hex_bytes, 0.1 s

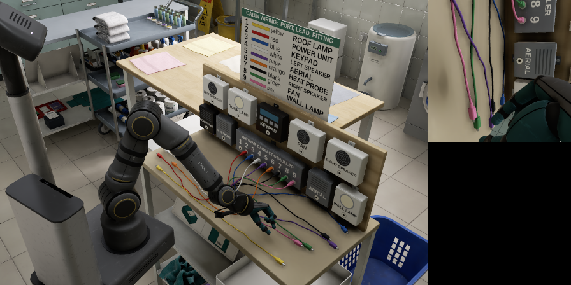R 168 964 948, 50 77 -40, 62 0 79, 9, tips 12 24 105, 13 54 105, 5 37 62. Base. Camera 1054, 0 56 83, 100 1 0

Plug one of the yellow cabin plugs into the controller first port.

8167DF8BD8387F784DE47800800800800800800800800800800800800
